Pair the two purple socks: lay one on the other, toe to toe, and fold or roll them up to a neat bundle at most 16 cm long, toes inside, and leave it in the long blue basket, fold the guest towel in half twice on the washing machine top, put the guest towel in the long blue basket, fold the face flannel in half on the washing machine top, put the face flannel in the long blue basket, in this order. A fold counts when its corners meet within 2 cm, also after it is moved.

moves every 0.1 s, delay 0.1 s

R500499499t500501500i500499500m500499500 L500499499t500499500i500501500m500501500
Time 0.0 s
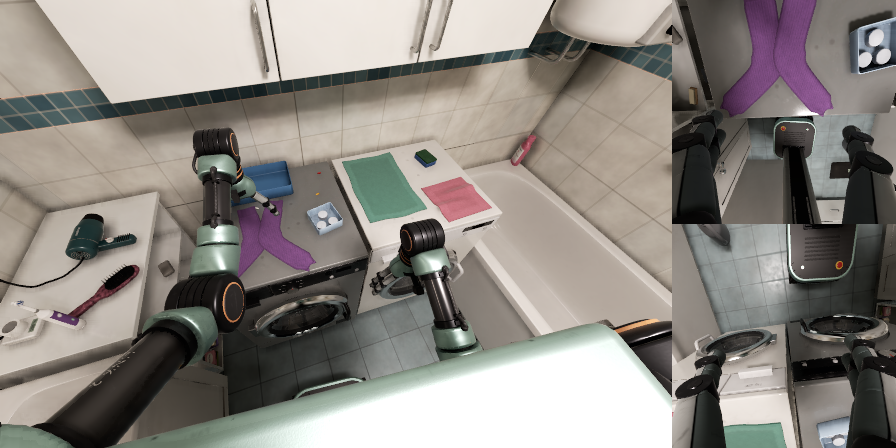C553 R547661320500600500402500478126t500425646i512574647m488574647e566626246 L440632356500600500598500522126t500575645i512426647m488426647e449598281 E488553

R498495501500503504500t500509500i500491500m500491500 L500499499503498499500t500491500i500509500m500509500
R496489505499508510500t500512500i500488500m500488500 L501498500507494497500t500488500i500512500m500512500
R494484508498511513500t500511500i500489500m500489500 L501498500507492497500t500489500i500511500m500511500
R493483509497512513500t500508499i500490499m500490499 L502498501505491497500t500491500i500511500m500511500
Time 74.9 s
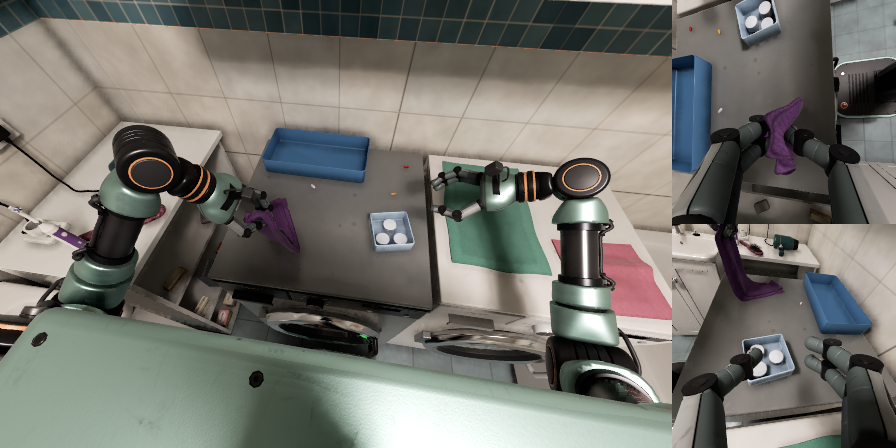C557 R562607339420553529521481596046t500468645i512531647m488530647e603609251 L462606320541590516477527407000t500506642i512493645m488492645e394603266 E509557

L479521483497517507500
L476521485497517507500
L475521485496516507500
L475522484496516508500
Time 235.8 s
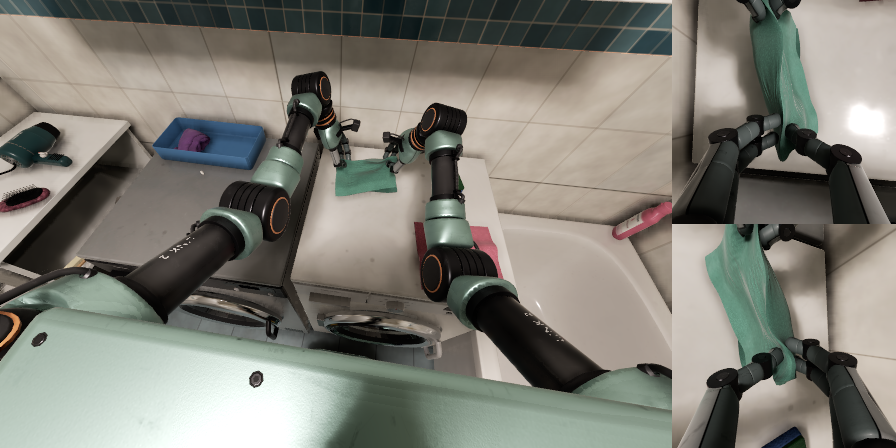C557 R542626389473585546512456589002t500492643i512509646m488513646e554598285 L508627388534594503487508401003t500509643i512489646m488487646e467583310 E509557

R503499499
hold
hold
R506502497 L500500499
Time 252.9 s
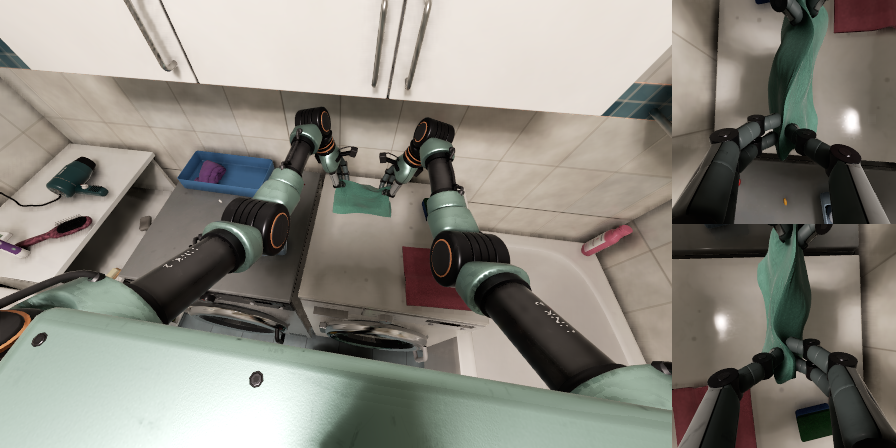C557 R541645376468594509513495599002t500492643i512510647m488513646e558591291 L507645385534594503486508401003t500509644i512490646m488487646e467589306 E509557

R503499498
L497497499
hold
hold
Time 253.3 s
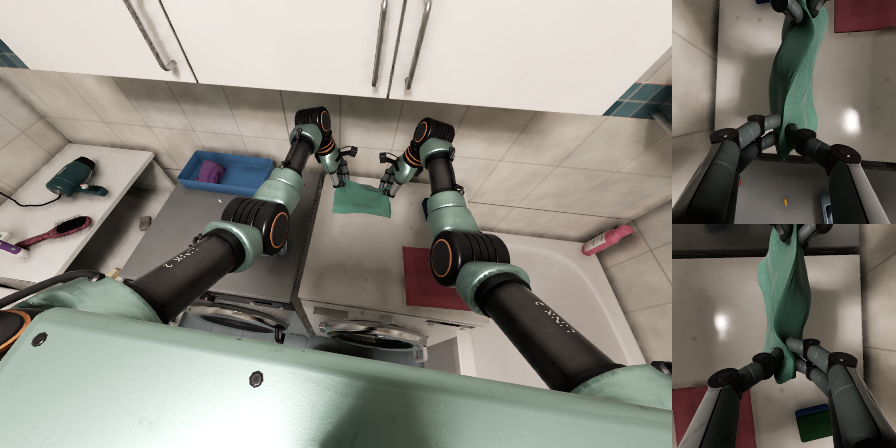C557 R541645376468594509513495599002t500492643i512510647m488513646e558591291 L507645385534594503486508401003t500509644i512490646m488487646e467589306 E509557

hold
hold
R501504483502500502500 L494503483499500499500
R499508468504500504500 L491508466498500498500
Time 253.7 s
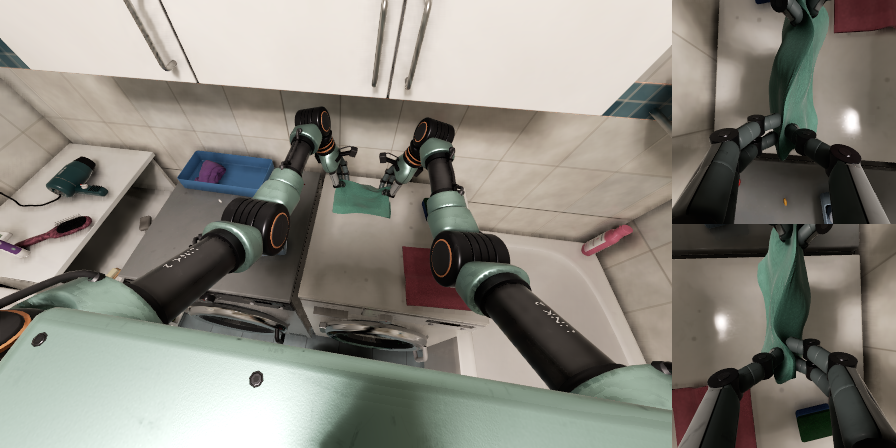C557 R541645376468594509513495599002t500492643i512510647m488513646e558591291 L507645384534594503486508401003t500509644i512490646m488487646e467589305 E509557

R498511457505499506500 L489512454497500498500
R498511454505499507500 L488512450496500497500
R498514451505499508500 L488514448495500496500
R497513453505499507500 L488514451494500496500
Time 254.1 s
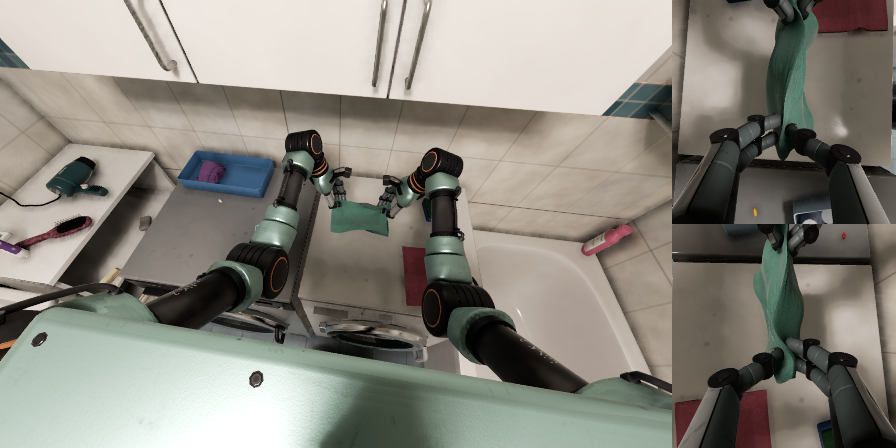C557 R539650359458590516514489598002t500492643i512510647m488513646e556609274 L504651366539592498487504401003t500509644i512490646m488487646e465605291 E509557

R497511454505498506500 L488513453493500496500
R497509455504498505500 L488511455493500495500
R497507454504499504500 L489509456493500495500
R497505454504499503500 L490508455492500496500
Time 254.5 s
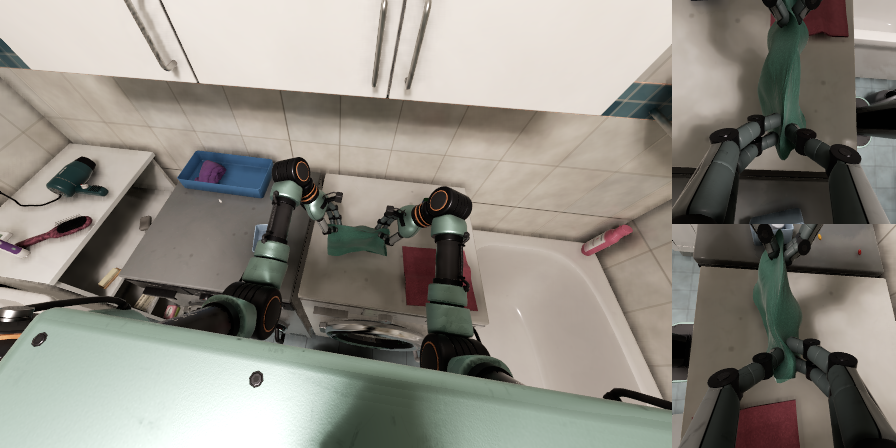C557 R537655341450584521513483598002t500492643i512510647m488512646e555620253 L501656346545589490487496401003t500509644i512490646m488487646e462616275 E509557

R497505453504499503500 L490508455492500497500
R497504454503499502500i500477488 L490508456493499498500
R497505454503499502500 L490508456493499498500
R496505454504499502500 L490508456493500498500
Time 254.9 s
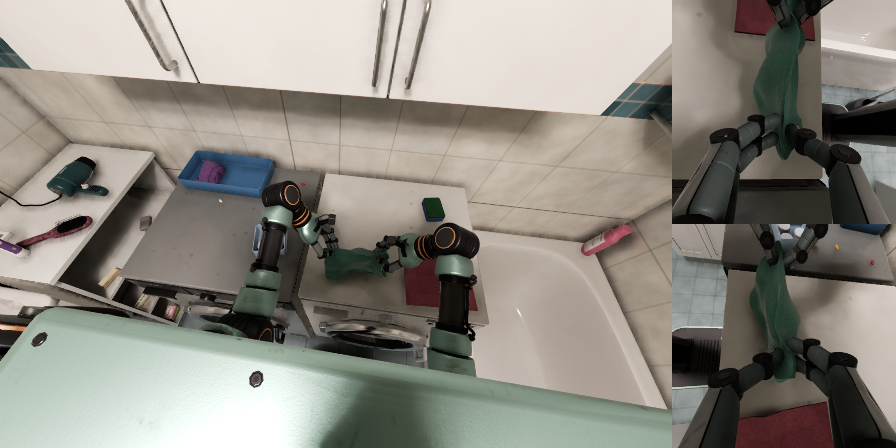C557 R534657322447581525513479597002t500492643i512510647m488512646e552624233 L498660328550585482487487402003t500509644i512490646m488488646e458621262 E509557

R497503463503499502500 L492506465494500498500
R500500481 L494502482
R502499495501499500500
hold
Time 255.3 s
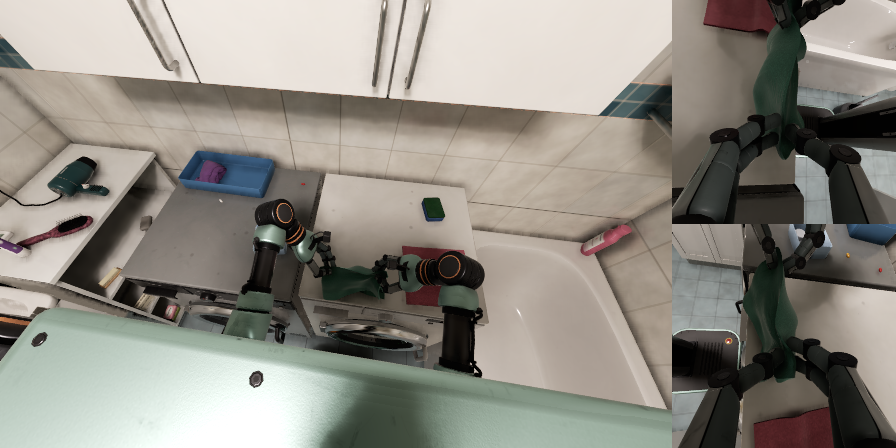C557 R533659312445579527513476596002t500492643i512511647m488512646e550624219 L497662317552582477487481403003t500509644i512490646m488488645e456624253 E509557

hold
hold
L497499498
hold
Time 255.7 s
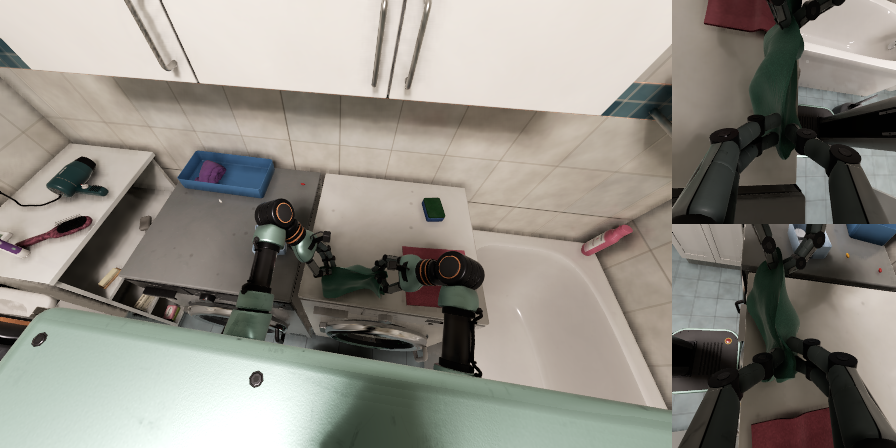C557 R533659311444579527513476596002t500492643i512511647m488512646e550623217 L497662316552582477487481403003t500509644i512490646m488488645e456624251 E509557

hold
hold
R503499499
hold
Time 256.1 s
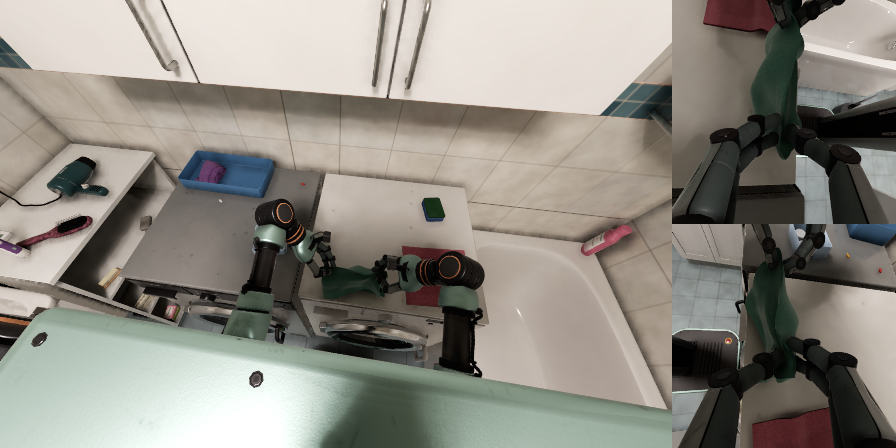C557 R533659311444579527513476596002t500492643i512511647m488512646e550623218 L497662316552582477487481403003t500509644i512490646m488488645e456624252 E509557

hold
hold
hold
hold
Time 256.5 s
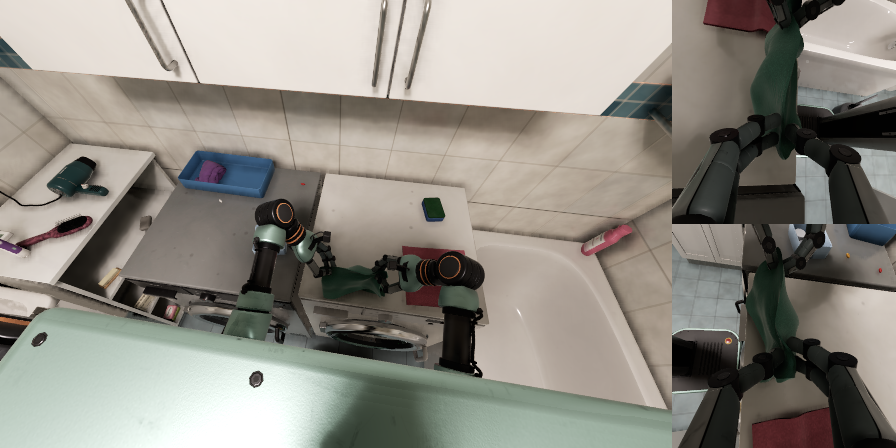C557 R533659311444578527513476596002t500492643i512511647m488512646e550623218 L497662316552582477487481403003t500509644i512490646m488488645e456624252 E509557

hold
hold
hold
hold
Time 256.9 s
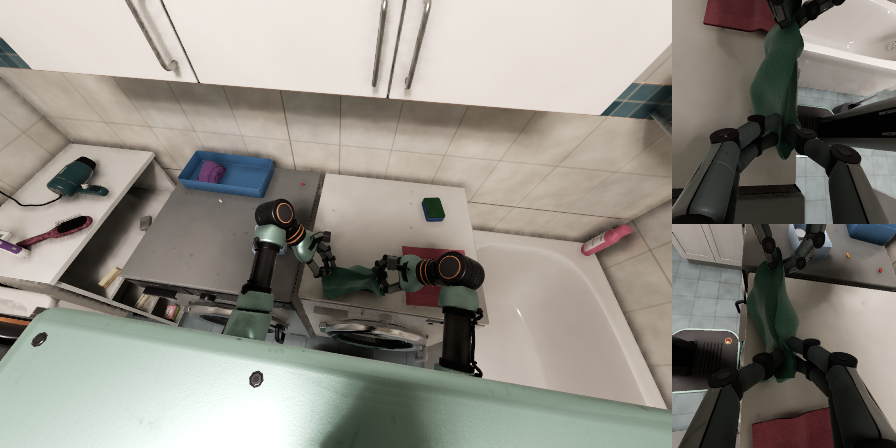C557 R533659311444579527513476596002t500492643i512511647m488512646e550623218 L497662316552582477487481403003t500509644i512490646m488488645e456624252 E509557

hold
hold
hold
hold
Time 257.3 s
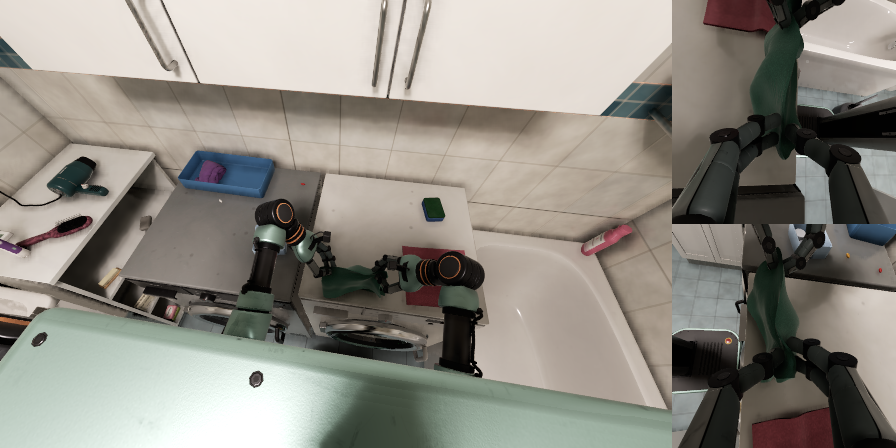C557 R533659311444579527513476596002t500492643i512511647m488512646e550623218 L497662316552582477487481403003t500509644i512490646m488488645e456624252 E509557

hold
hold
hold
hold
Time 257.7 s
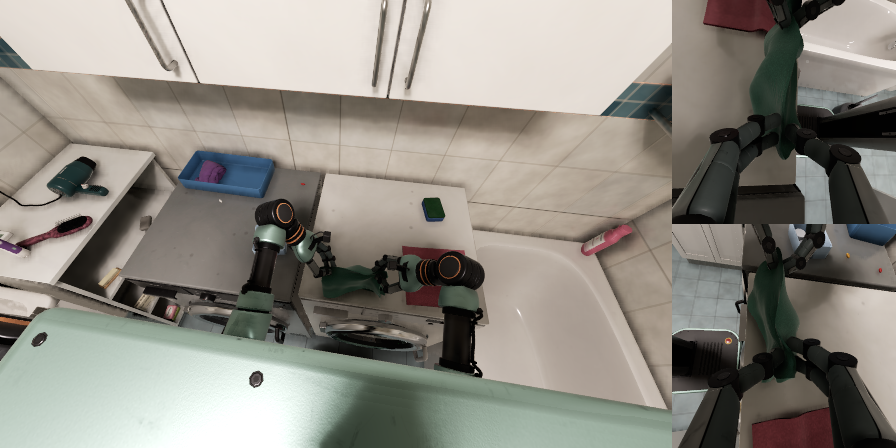C557 R533659311444579527513476596002t500492643i512511647m488512646e550623218 L497662316552582477487481403003t500509644i512490646m488488645e456624252 E509557

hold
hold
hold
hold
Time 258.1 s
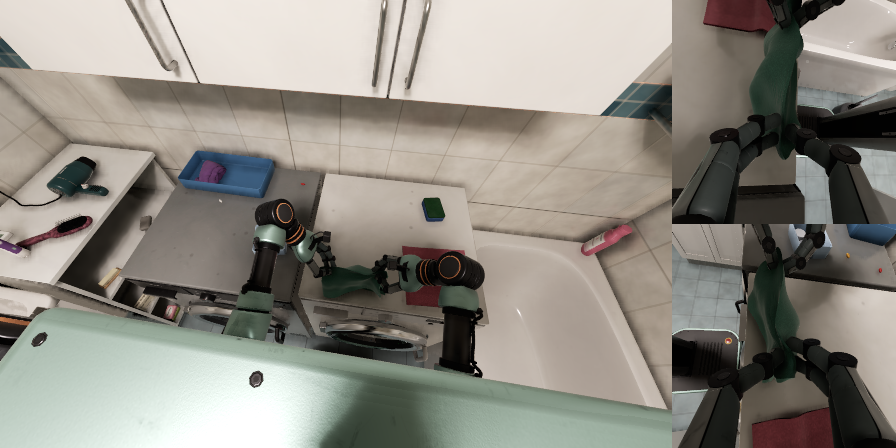C557 R533659311444579527513476596002t500492643i512511647m488512646e550623218 L497662316552582477487481403003t500509644i512490646m488488645e456624252 E509557

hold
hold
R502507498497500499500 L496508495498500502500
R502516498494501499500 L496515492496500503500
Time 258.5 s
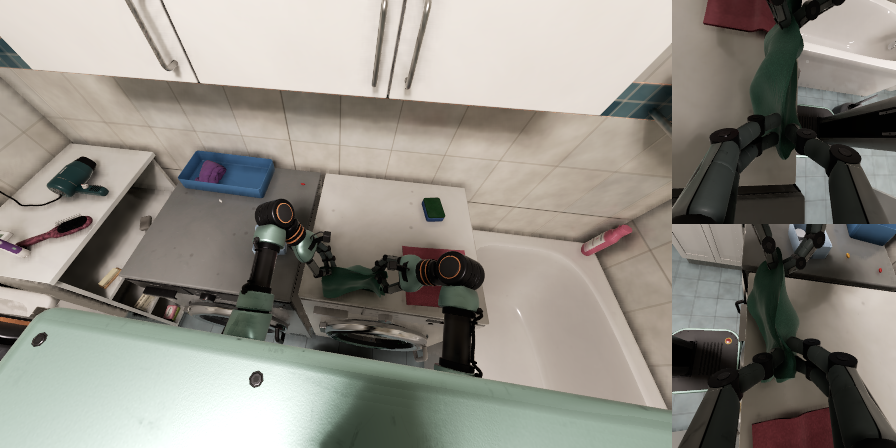C557 R533659311445579527513476596002t500492643i512511647m488512646e550623218 L497662316552582477487481403003t500509644i512490646m488488645e456624252 E509557

R503515497490501500500 L496515492494500502500
R503509496486500502500 L496510494494500501500
R503505497484500504500 L496506496494500501500
R503502496482501505500 L496503496494500500500
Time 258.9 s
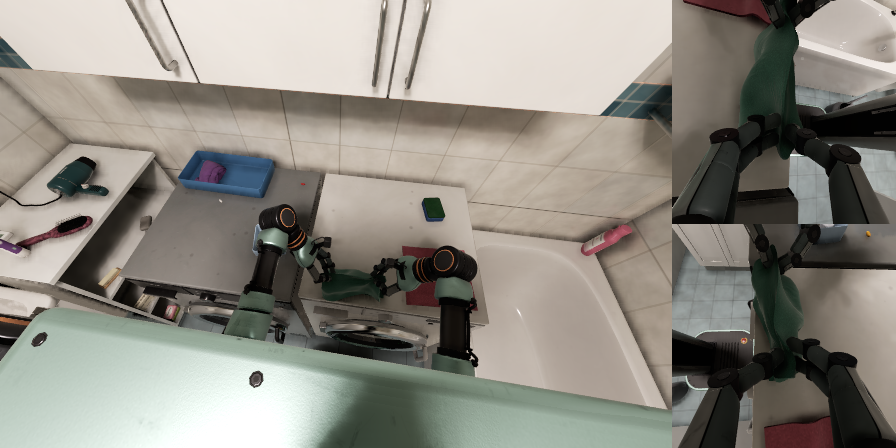C557 R533665310443581514514493599002t500492643i512510647m488512645e552624223 L497668313551581470487473405003t500509644i512490646m488488645e456624252 E509557

R503501495481501505500 L496501497494499500500
R502501495481500505500 L496501497494499500500
R502501495482501506500 L496502497494499500500
R503501495482501506500 L496502497494500500500
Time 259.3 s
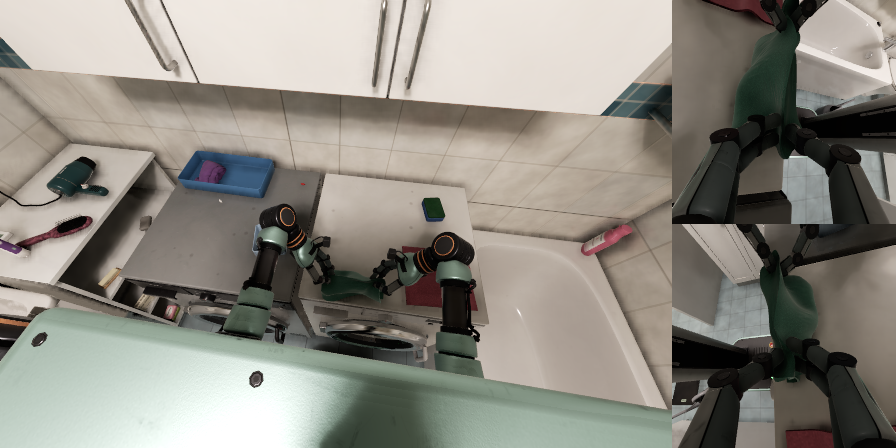C557 R532666308437577493515521597002t500492644i512510647m488512645e557624232 L496669312552578464488465407003t500509644i512490646m488488645e454623254 E509557

R503502494482501506500 L497502497494500500500
R503504494483501504500 L497504495494500500500
R502511491488500499500 L496509493495500502500
R500517488493498495500 L496513490496501504500
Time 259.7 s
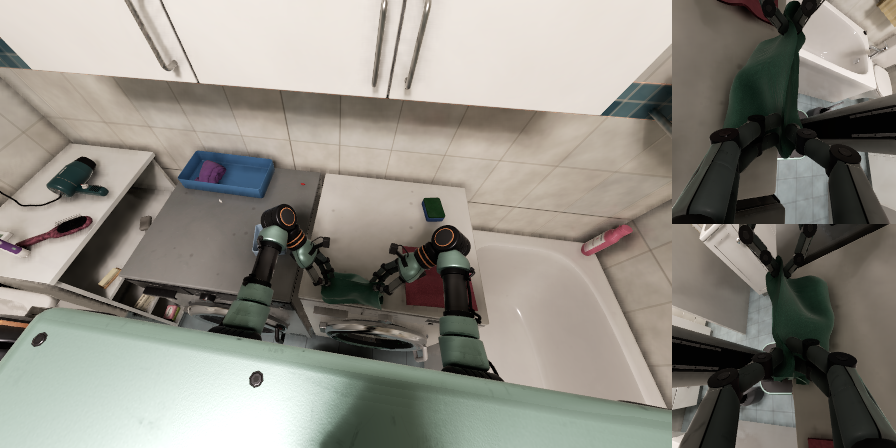C557 R532668306431569476514545588002t500492644i512510647m488512645e561624240 L496671310552574457488457410003t500509644i512490646m488488645e453623256 E509557

R500520486496496493500 L496516488497502505500
R500520487496495493500 L496515489498502505500
R501513491497497495500 L497509493
L497503498
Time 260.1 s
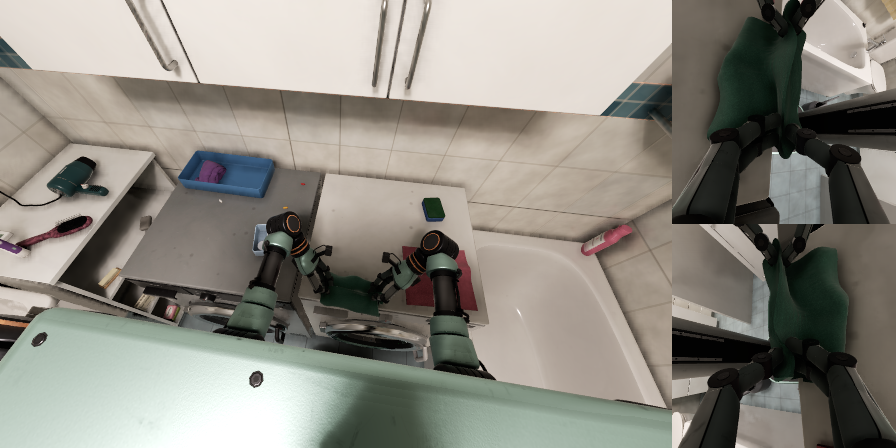C557 R531677301439572469514549586002t500492644i512509647m488512645e558623241 L495677306547575454489453412003t500509644i512490646m488488645e455623256 E509557

hold
hold
L497499499
hold
L497499498
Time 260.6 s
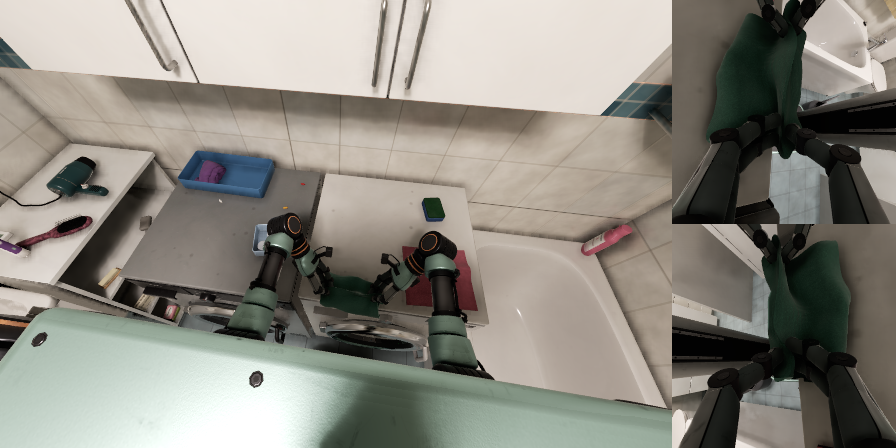C557 R531677301439573468514549586002t500492644i512509647m488512645e557623241 L495677306547575454489453412003t500509644i512490646m488488645e455623255 E509557

L497500490499500500500
R503500497 L498500482
L498500477
R502500497 L499500476
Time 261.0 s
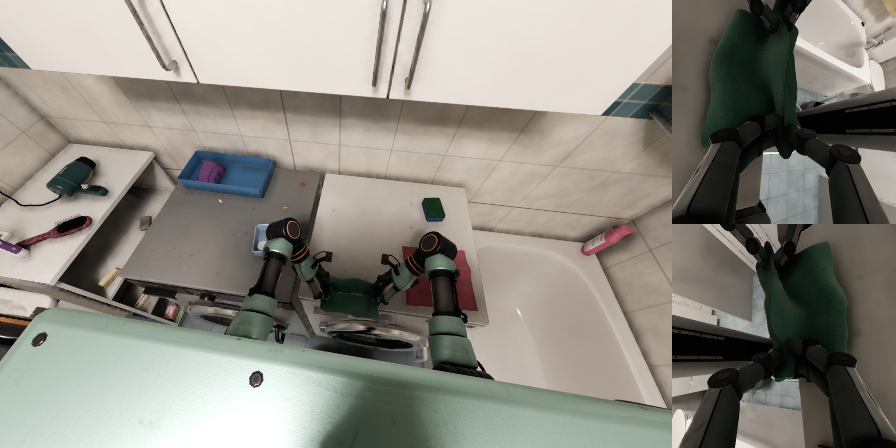C557 R532677300439573468514549586002t500492644i512509647m488512645e557623241 L496678301547575453489453413003t500509644i512490646m488488645e455624252 E509557

L499500476
R502500498 L499500478
R502499499500500499500t500524486 L498500486
R502499500 L497500495
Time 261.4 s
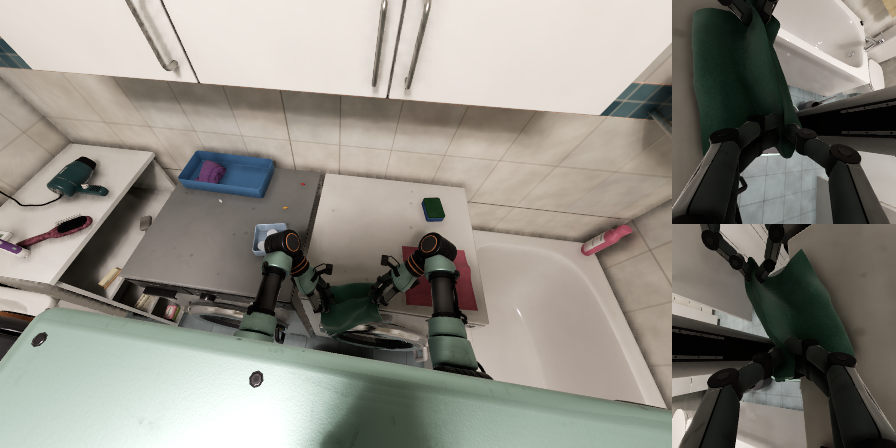C557 R531678300439573468514549586002t500491644i512509647m488512645e557623241 L496678293547575454489453412003t500509644i512490646m488488645e457624243 E509557

R503501503501499498500 L497502508501501501500
R503503505502498497500 L497503518502501501500
R503503506502497497500 L498504523503501502500
R503503506503498497500 L498504525503502502500
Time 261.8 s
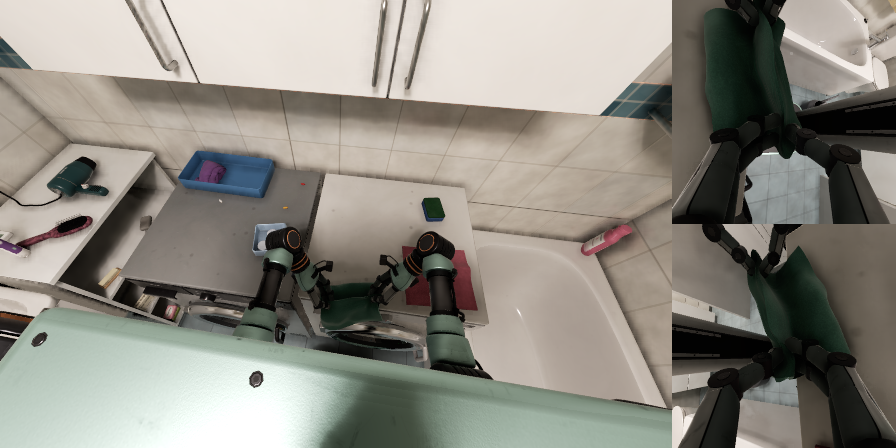C557 R532679301442575468514548587002t500491644i512509647m488512645e557623242 L496679298546576455489455412003t500509644i512490646m488488645e457624245 E509557

R503503506504498498500 L498504525504502502500
R503504505503499498500 L498503524504501502500
R503504506503499497500 L499504523504501503500
R503505507504499497500 L500504523504501503500
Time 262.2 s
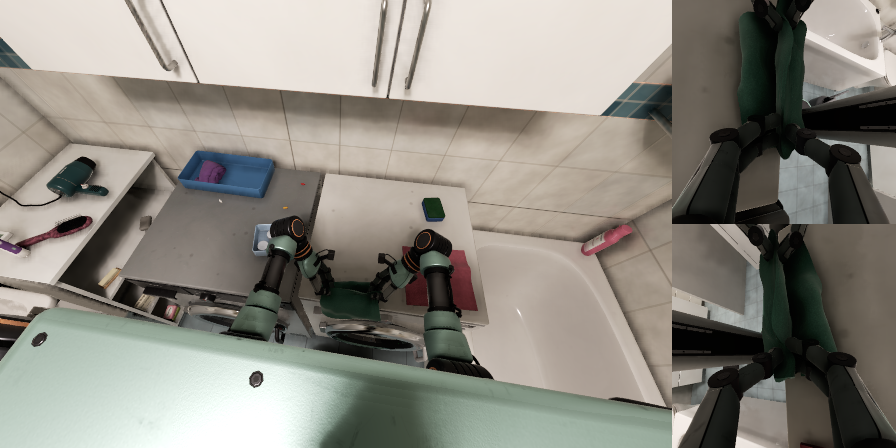C557 R532681304444577470513544589002t500492644i512509647m488512645e556623243 L496681308543580458488459410003t500509644i512490646m488488645e457623254 E509557

R504505509505499497500 L501504523504501502500
R504506509505499497500 L501504522504501502500
R504506509505499496500 L501505522504501502500
R504506507504499496500 L501504521504500502500
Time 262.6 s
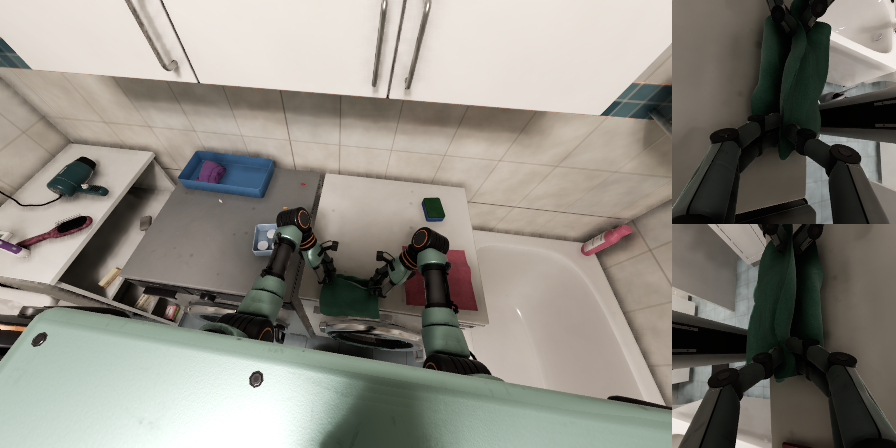C557 R532683309447581474513537592002t500492644i512509647m488512645e555622245 L498683317541583461487463408003t500509644i512490646m488488645e459621262 E509557

R504504504503499497500 L499502514i500521489
L497501507502500501500
hold
hold
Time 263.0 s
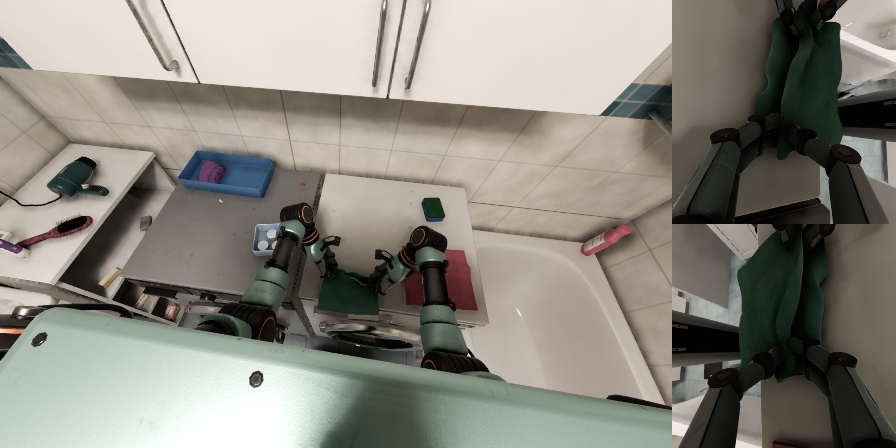C557 R533684311449583477513534593002t500492644i512510647m488512645e554622247 L499684322540584463487465407003t500509644i512490646m488488646e460620267 E509557

hold
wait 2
Rt500523486i500478489
R504503498500499500500t500515492i500486493m500488495 Lt500484491i500513493m500512494
Rt500499499i500500498m500500499 L496501502500499500500t500500498i500499498m500500499
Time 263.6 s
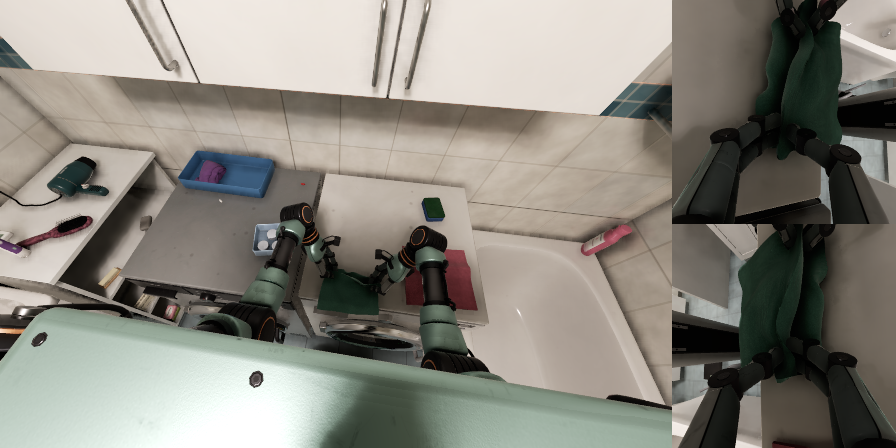C557 R532684311449583477513534593002t500492644i512510647m488512645e554622247 L498684322540584463487465407003t500509644i512490646m488488646e460620267 E509557

R504500499499500500500t500493502i500505500m500503501 L496498502t500507501i500495500m500497501
R503487500t500483501i500514500m500513501 L497486503500499499500t500517502i500485500m500487501
R502474500501500501500t500475501i500523500m500522501 L498473501t500525502i500477501m500479501
R499470493506500502500t500476499i500521499 L498470492505500496500t500524500i500482500m500482500
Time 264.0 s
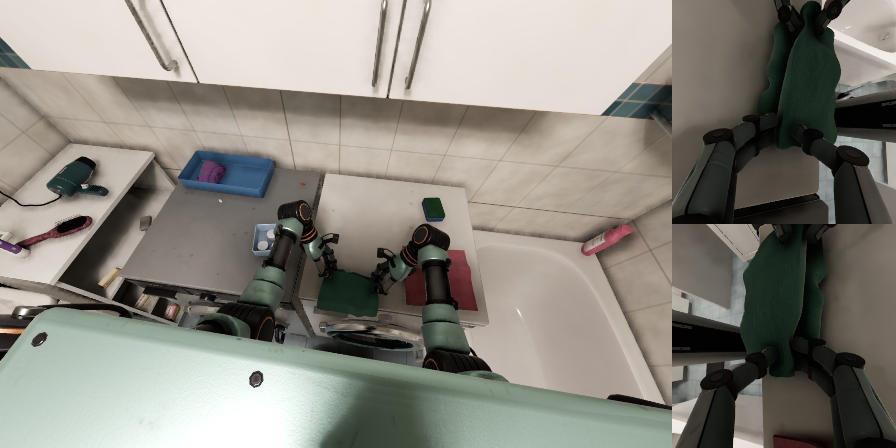C557 R533681311449582476513535593021t500480645i512518647m488518646e555622246 L498681323541584464488465407021t500520645i512482646m488481646e459620267 E509557

R497475484511500503500t500490500i500511500m500510500 L497475480510500493500t500510500i500490500m500491500
R496486476515500503500t500499500i500502500m500502500 L496486472514500492500t500500499i500498500
R495495473518500502500t500504500 L495495469516501492500t500495500m500501500
R495500474518499502500t500503500i500498500 L495500470516501493500
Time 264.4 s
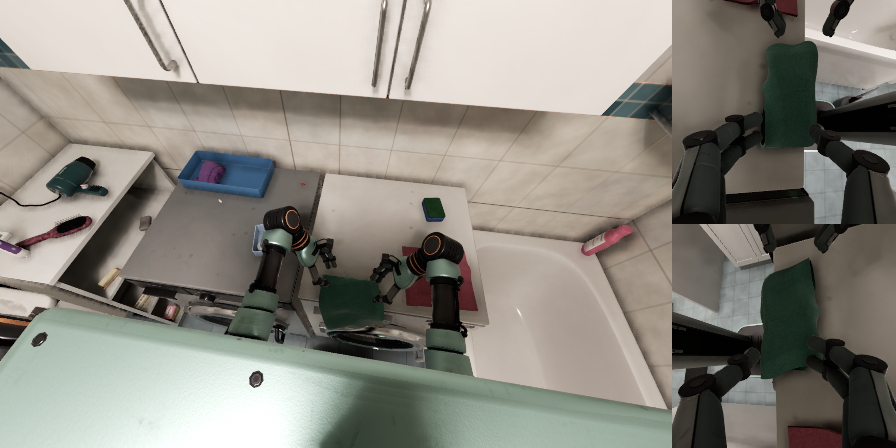C557 R533673305445583491512519597050t500465645i512533646m488532647e553624234 L496672315549584477486482403049t500535645i512469646m488468647e457623253 E509557

R496501476518499502500m500499500 L495501471516501493500
R497502476517500501500i500499500 L495502471516501493500
R496501475517500501500 L495502470516500494500
R496500475518499501500 L495501470517500494500
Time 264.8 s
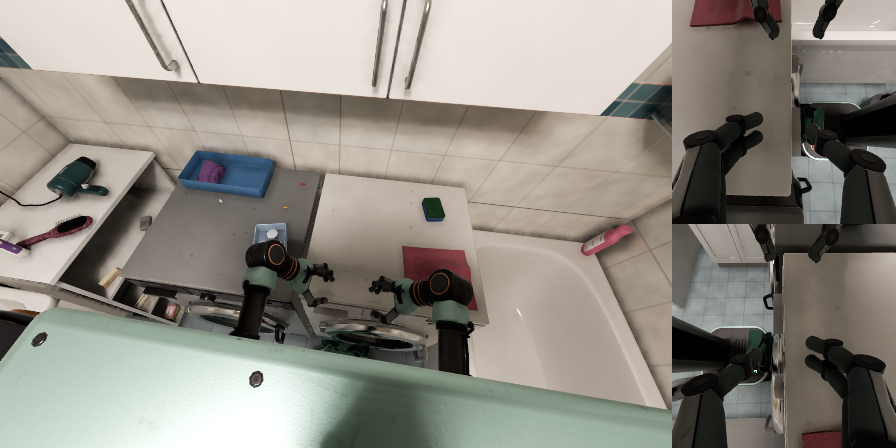C557 R531673295444582513511493599047t500467645i512532646m488531647e550623212 L495673303557582497484507402046t500532645i512469646m488469647e453623229 E509557

R496501474518499502500 L495500470517501493500
R496502475517500502500 L495501471516501493500
R496503476518500501500 L496503472516500493500
R497504481518499500500 L497505477517500494500
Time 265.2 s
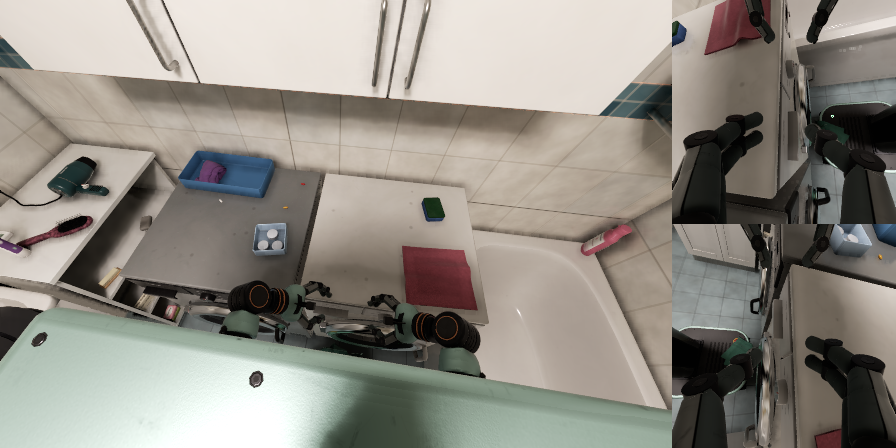C557 R529674286442574533511467594047t500468645i512531646m488531647e549616192 L493673292564575516485533407046t500532645i512469647m488469647e448616208 E509557

R497508485518499500500 L497508481517501495500
R498512491517500499500 L498511488517501496500
R499515495517500498500 L499515494517500497500
R500516499517500498500 L499517498517500497500
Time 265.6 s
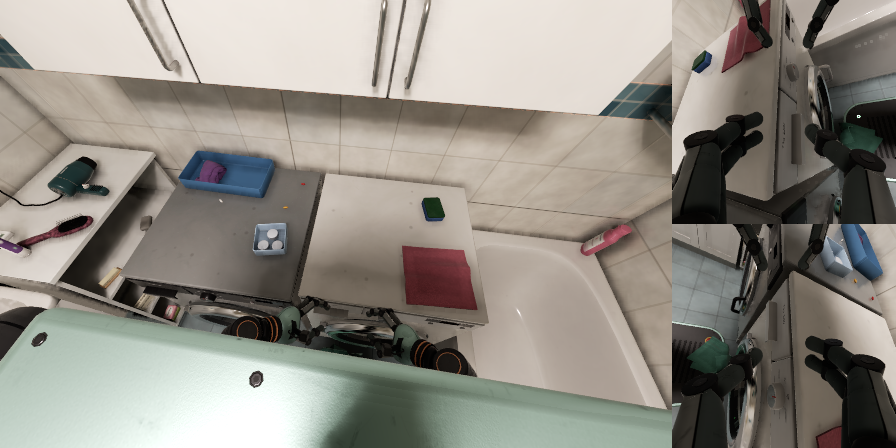C557 R528677281442564551510444582046t500468645i512531646m488531647e550608180 L492677286570564533487556418046t500532645i512469647m488469647e443608195 E509557

R500518500517500498500 L500518501517500497500
R500518501517500497500 L500518502517500498500
R500518501517500497500 L500518501518500498500
R500518501517500497500 L500518501518500498500
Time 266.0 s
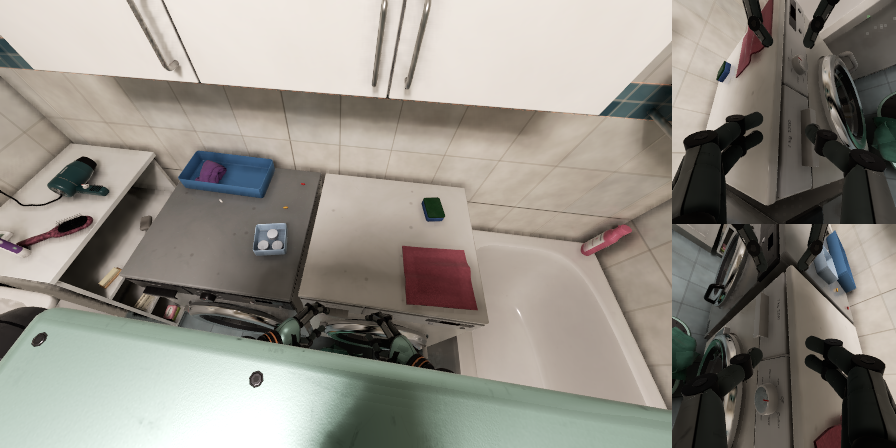C557 R528685281444551565508425566046t500468645i512531646m488531647e551608179 L492684286572551548490575435046t500532645i512469647m488469647e441608194 E509557

R501519501517500497500 L500519501517500498500
R501518502517500497500 L500518502517500498500
R501517502516500497500 L500517502516500499500
R501510502510500498500 L500510502510500500500
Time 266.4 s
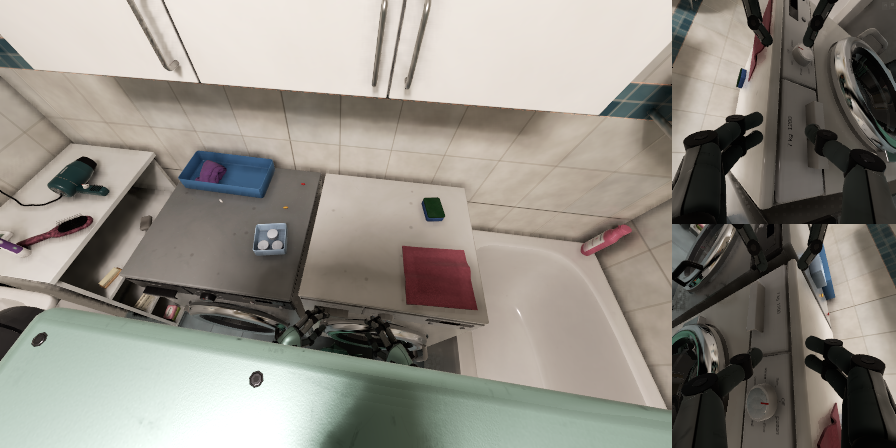C557 R528693281446535576505411545046t500468645i512531646m488531647e553612184 L492692286573535559493589456046t500532645i512469647m488469647e441611200 E509557

hold
hold
hold
hold
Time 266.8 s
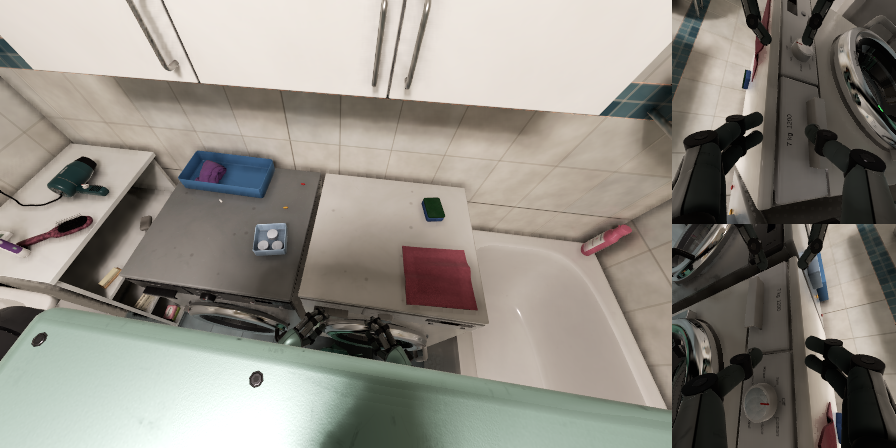C557 R529694281446531578504408540046t500468645i512531646m488531647e554614187 L492694287573532561492592461046t500532645i512469647m488469647e442613202 E509557

hold
R499499502 L500499502
hold
hold
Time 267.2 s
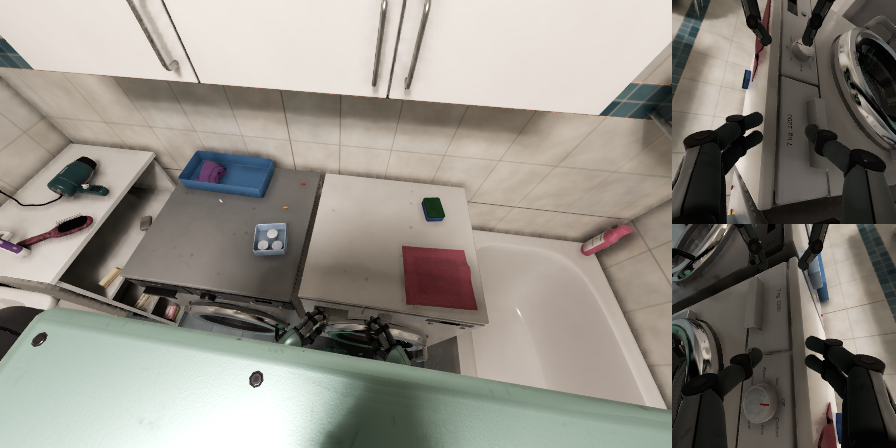C557 R528694282446532578504408540046t500468645i512531646m488531647e554614187 L492694287573532561492592461046t500532645i512469647m488469647e442613202 E509557

R500500500
hold
R500501499499500500500 L499501499499500500500
R501506495492501499500 L497506496492499502500
R503512490484502499500 L495512491485498505500
R504515487481503499500 L493515489482497506500
